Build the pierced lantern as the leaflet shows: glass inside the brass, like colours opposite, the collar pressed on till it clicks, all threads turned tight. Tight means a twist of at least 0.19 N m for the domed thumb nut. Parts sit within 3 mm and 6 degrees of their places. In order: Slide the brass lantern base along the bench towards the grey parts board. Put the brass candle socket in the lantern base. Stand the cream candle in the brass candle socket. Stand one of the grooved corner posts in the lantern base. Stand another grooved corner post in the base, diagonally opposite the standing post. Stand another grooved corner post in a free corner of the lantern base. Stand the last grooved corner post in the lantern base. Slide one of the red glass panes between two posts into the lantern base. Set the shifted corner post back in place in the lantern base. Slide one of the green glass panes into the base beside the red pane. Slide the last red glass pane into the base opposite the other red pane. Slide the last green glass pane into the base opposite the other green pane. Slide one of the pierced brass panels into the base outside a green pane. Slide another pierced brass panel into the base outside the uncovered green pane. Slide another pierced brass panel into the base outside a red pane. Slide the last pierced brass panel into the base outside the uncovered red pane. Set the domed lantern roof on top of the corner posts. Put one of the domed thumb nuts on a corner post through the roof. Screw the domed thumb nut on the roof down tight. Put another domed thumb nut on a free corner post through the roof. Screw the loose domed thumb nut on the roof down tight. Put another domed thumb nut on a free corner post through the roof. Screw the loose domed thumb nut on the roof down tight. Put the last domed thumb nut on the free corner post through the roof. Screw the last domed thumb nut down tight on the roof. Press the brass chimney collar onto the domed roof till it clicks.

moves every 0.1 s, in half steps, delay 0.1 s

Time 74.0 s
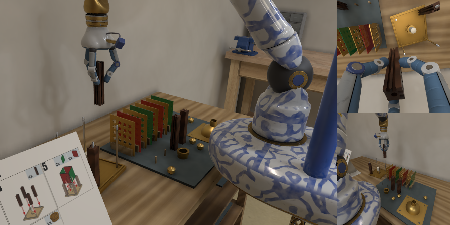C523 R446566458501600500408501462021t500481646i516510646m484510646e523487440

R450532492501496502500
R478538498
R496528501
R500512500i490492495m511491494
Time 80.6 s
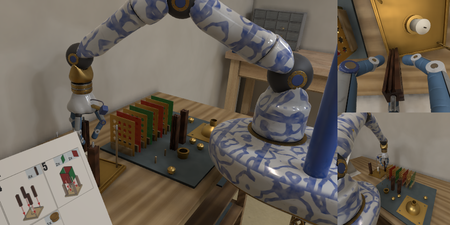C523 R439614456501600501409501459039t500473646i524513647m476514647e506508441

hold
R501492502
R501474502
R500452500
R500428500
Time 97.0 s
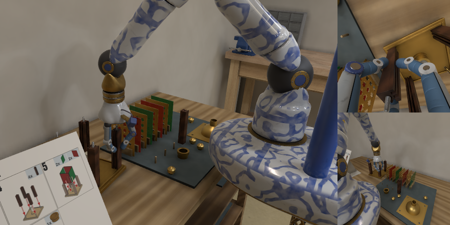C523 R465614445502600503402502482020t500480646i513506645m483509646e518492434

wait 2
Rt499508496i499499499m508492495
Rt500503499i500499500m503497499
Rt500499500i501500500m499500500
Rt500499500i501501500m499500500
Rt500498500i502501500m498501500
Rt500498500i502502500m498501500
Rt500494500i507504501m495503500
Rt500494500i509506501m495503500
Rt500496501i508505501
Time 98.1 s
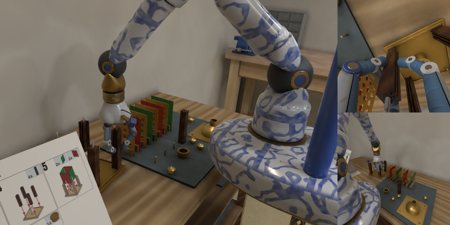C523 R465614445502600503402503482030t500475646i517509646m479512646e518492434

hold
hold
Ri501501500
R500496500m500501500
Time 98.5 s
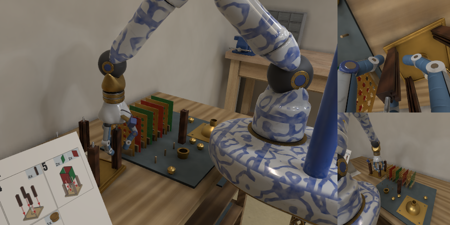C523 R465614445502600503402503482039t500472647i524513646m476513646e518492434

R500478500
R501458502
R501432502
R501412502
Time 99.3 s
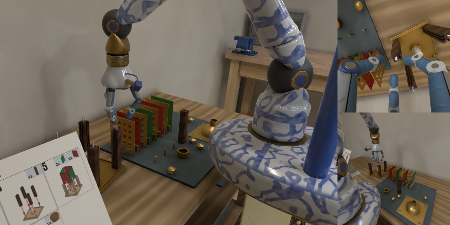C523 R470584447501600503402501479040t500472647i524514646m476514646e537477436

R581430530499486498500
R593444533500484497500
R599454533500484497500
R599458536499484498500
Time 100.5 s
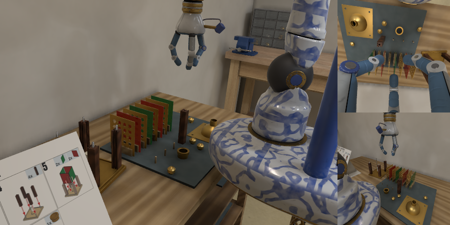C523 R516556484500600500421499438040t500472647i524514646m476514646e581466444

R511560571502482499500
R505594537502490499500
R503612516
R502614506
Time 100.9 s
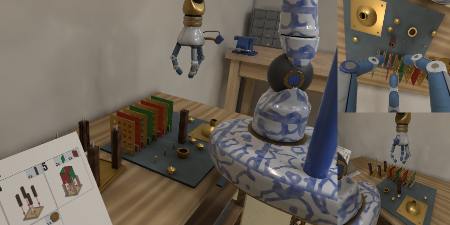C523 R517573494500600499427500432040t500472647i524514646m476514646e566467447

R501604502e422518512
R502592499
R500570500
R501548502
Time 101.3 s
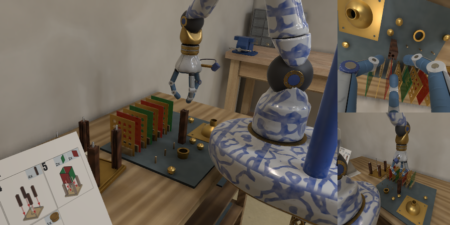C523 R517592494501600499427500432040t500472647i524514646m476514646e551471450

R501524502
hold
R502500499
hold
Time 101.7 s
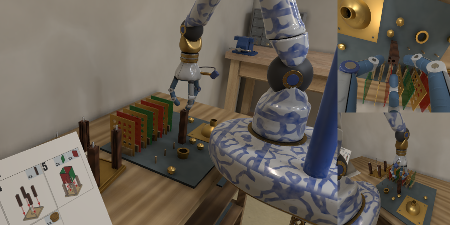C523 R518596494500600500427500432040t500472647i524514646m476514646e549472451

R500502500
R499512498500496500500
R499526498501492502500
R500544500
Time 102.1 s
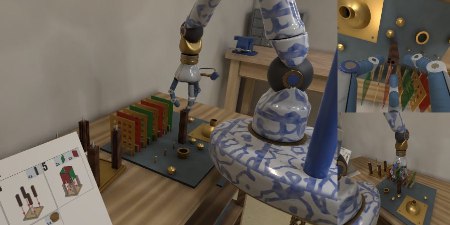C523 R517598494500600500429500430040t500472647i524514646m476514646e547473452

R500556500
R498558501
R500554500500498500500
R500544500
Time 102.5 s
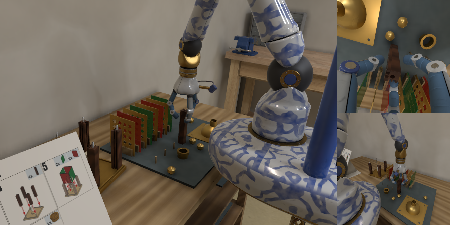C523 R517610494500600500430500429040t500472647i524514646m476514646e539478458

R500530500
R500514500
hold
R500500500
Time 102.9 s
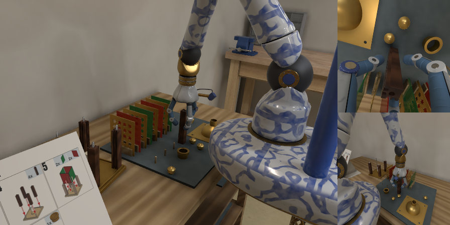C523 R517615494500600500430500429040t500472647i524514646m476514646e537480461

hold
Rt500503500i498499500m501499500
Rt500505500i496498500m503498500
Rt500505500
Rt500505500i496498500m503498500
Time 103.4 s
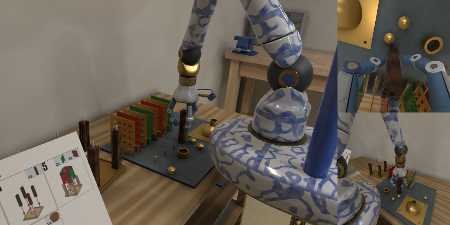C523 R517615494500600500430500429033t500477647i521512646m478513646e537480461

Rt500505500i496498500m503498500
Rt500505500i496498500m503498500
Rt500505500i496498500m504498500
Rt500501500i496497500m504498500
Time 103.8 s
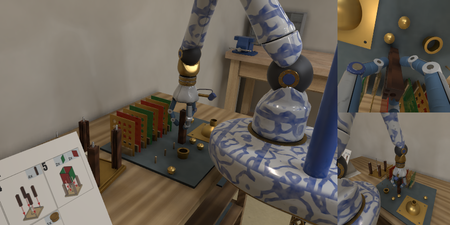C523 R517615494500600500430500429024t500482647i518510647m481511646e537480461

Rt500502499i498499499m501500500
Rt500506497i493496496m505497497
Rt500511495i488494493m510494494
Rt500511495i486492493m514492493
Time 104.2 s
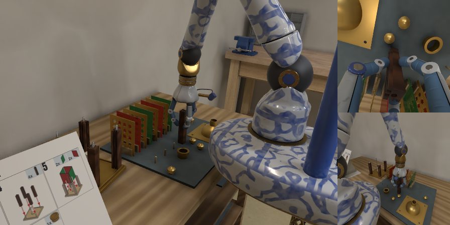C523 R517615494500600500430500429020t500485646i516508646m482510646e537480461

Ri488494494
Ri488496495
hold
Ri488497495
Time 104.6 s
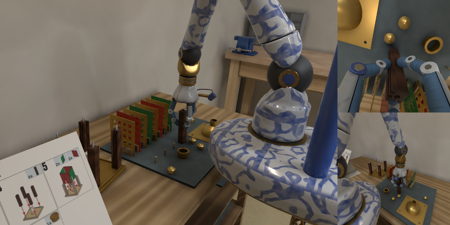C523 R517615494500600500430500429018t500486645i515507645m482509646e537480461

Rm514494493
R500496500
R500480500t500507497i487498495m515495493
R500460500e519480472
R499438498500502500500e534472460
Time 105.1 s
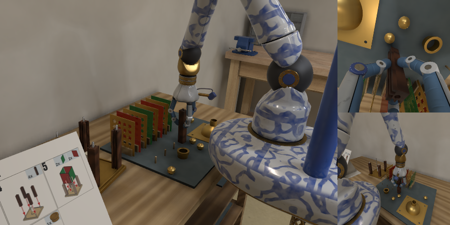C523 R517612494500600500430500429018t500487645i515508646m482509646e539478458

R493420495500504500500e550466454
R482408487500508500500i486497493m514494493e559466452
R468406477500512500500e557470456
R451418465500520500500
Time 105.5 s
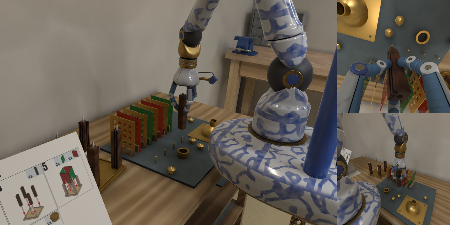C523 R514594492499600500427500432017t500487645i515508646m482509646e551471448

R435434455500526500500
R423452446498530501500
R418466443498532501500
R415474440500532503500t500505498i486498494m515495493
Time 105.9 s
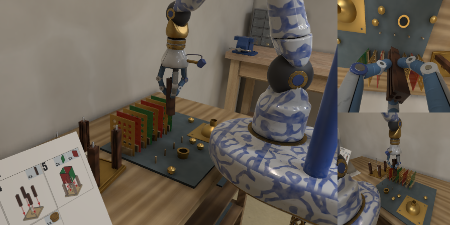C523 R501582482499600500415499447017t500487645i515508645m482509646e552470443

R414478438500534503500
R414480438500534503500
R414480441498534504500
R414478438498534504500t500504498e458520467
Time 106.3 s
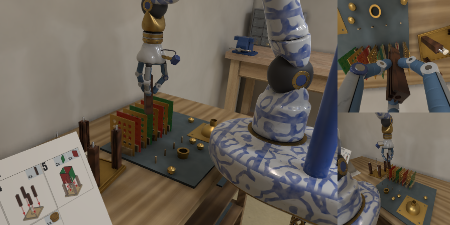C523 R485577470498600501406499467018t500487645i514509645m482509646e547472438

R414478438500534503500m516496493e457524463
R415480440500534503500e456528464
R415480440498534504500
R415478440498534504500
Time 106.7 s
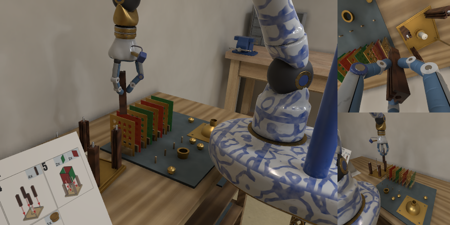C523 R464572455497600501400497495018t500487645i515509646m482510646e535479429

R414478441500534503500
R413478439500532503500
R415480440500532503500
R415480440499534506500t499503499
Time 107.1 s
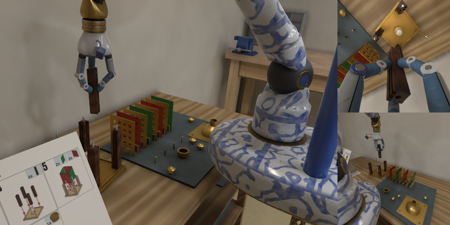C523 R446568442496600502402496519018t500487645i515509646m482510646e524488423

R417486441499534506500i486498494
R431510453498526504500m516496492
R451534468500518503500
R475540484500510503500t499503498
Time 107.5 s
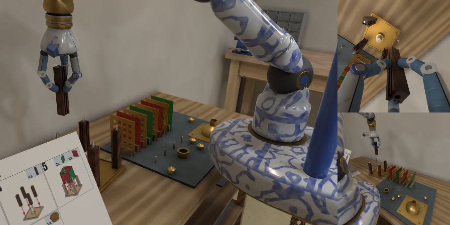C523 R431567432495600503408495538018t500487646i515509646m482510646e515499421

R492534493t499503498
R500520500m517496493
Rt499503499
Rt499503499
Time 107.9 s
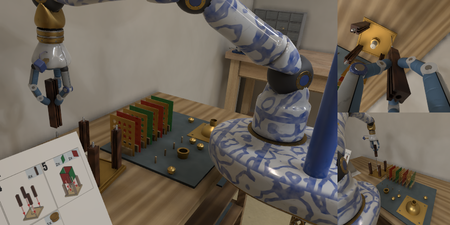C523 R428574429494600503410494543018t500487645i515509646m482510646e512503420

Rt499502499m517496492
R501500502t499502499
R501504502t499502499
R502508499498500501500t499503499
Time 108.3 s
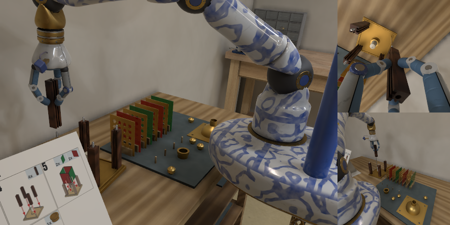C523 R428574429494600503410494542018t500487645i515509646m482510646e512503420

R502508499498498501500t499502499
R503508500498498501500t499502499
R503508500t499502499
R503508500t499502499
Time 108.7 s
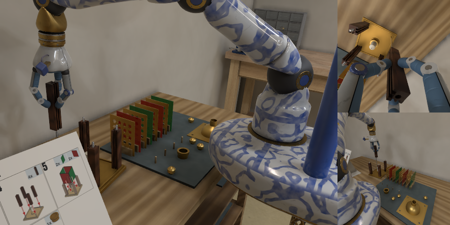C523 R428576429494600502409494542018t500486645i515509646m482510646e512502420

R500508500t499502499e499504493
R500510500498498501500t499502499e498504494
R500510500t499502499
R500500500500500500500t499502499
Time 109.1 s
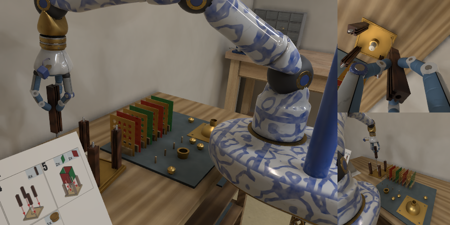C523 R428578429493600501409493541018t500487645i515509646m483510645e512503419

R497500500t499502499
Rt499502499
Rt499502499
Rt499502499
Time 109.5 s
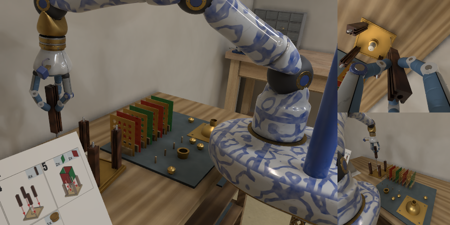C523 R428578429493600501409493541018t500486645i515509646m483510645e512503419

Rt499502499
Rt499502499
R499496498t499502499
R499490498t499502499
R500488500t499502499
Rt499502499
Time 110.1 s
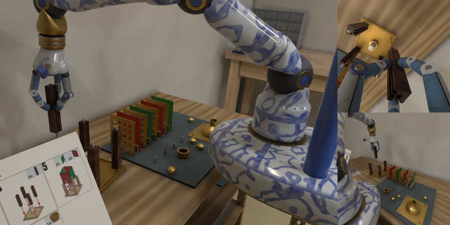C523 R428576429493600501409493541018t500486645i515509646m483510645e512503419

Rt499502499
Rt499502499
Rt499502499
R501502502499500498500t499502499
R501504502497500500500t499502499i485498493
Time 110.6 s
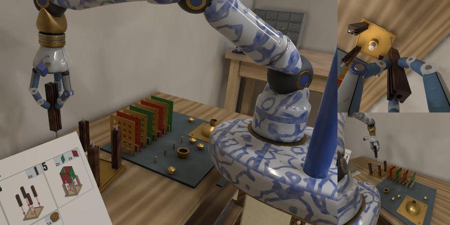C523 R428576429493600501409493541018t500486645i515509646m483510645e512503420

R501506502t499502499
R503508500498502501500t499502499
R503510500t499502499
R501510502t499502499
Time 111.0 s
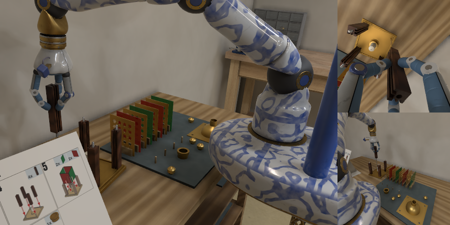C523 R428578429493600500410494542018t500486645i515509646m483510645e512503420

R501510502t499502499
R504510502t499502499
R507508502t499502499
R507506502t499502499
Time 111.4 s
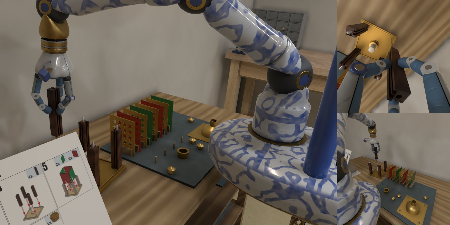C523 R429580429493600500410494542018t500486645i515509646m483510645e512503420

R504508502t499502499
R501508502t499502499
R501510502t499502499
R501510502t499502499
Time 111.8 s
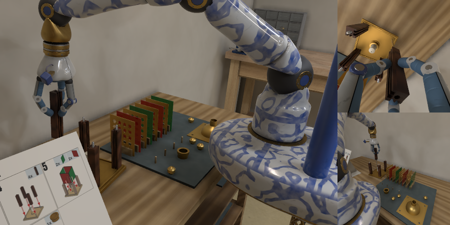C523 R429582430493600499410494542018t500486645i515509645m483510645e512502419

hold
R501502502
hold
R500500500
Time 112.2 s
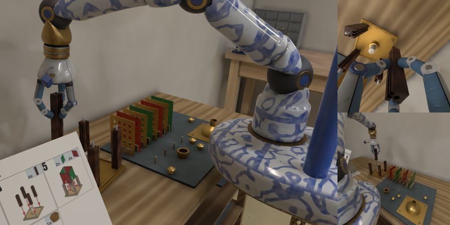C523 R429583430493600499410494542018t500486645i515509645m483510645e512503419

hold
R497508500
R493520498
R493536498
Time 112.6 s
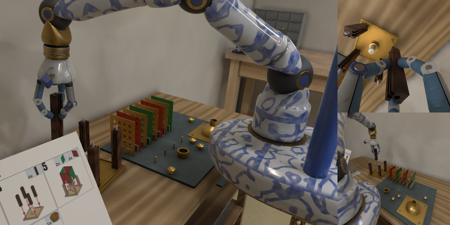C523 R429584430493600499410494542018t500486645i515509645m483510645e511504419

R496552498
R500564497
R502572499t499502500
R502574499500498500500
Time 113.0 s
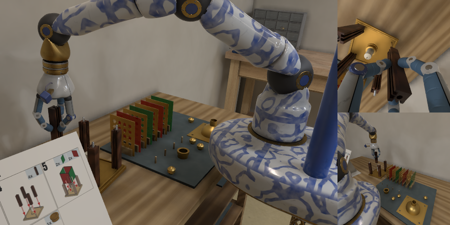C523 R428596429493600500410494542018t500486645i515509645m483510645e508509419

R503570500t499502499
R503556500t499502499
R503540500t499502499
R503524500t499502499
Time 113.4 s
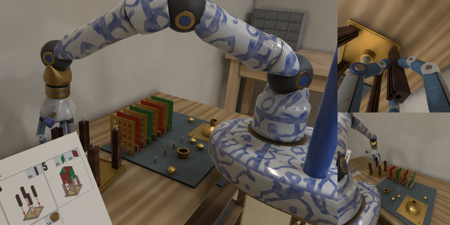C523 R429610429494600500409494542018t500486645i515509645m483510645e506514418

Rt499502499
R500500500t499502499
Rt499502499
Rt499502499
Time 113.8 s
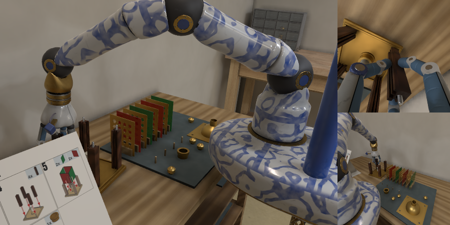C523 R429612429493600500409494542018t500487645i515509645m483510645e505515418

R501500502t499502499
R501502502t499502499
R501506502
R501508502
R500508500
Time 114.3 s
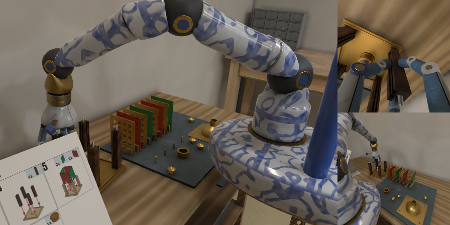C523 R429613429493600500409494542018t500487645i515509645m483510645e505515419

R500508500e499508493
R500508500
R500508500
R500500500t499502500
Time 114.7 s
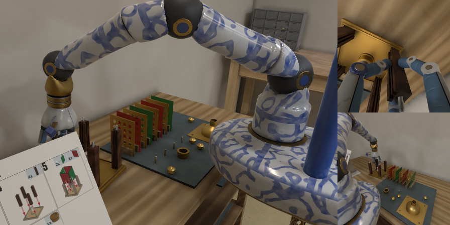C523 R429614429493600500409494541018t500487645i515509645m483510645e505516418

R500498500t499502499
Rt499502499
Rt499502499
Rt499502499
Rt499502499
Rt499501499i490498496m511497496
R501500502t500501500i498500499m503499499
Rt500499500i500501500m499500500
Rt500499500i501501500m499501500
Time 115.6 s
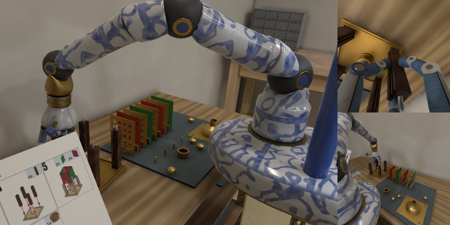C523 R429614429493600500409494542019t500486646i517509646m482510645e505516418

Rt500498500i501501500m499501500
Rt500497500i501501500m498502500
Rt500490500i506504500m493504500
Rt500489501i507505501m493504501
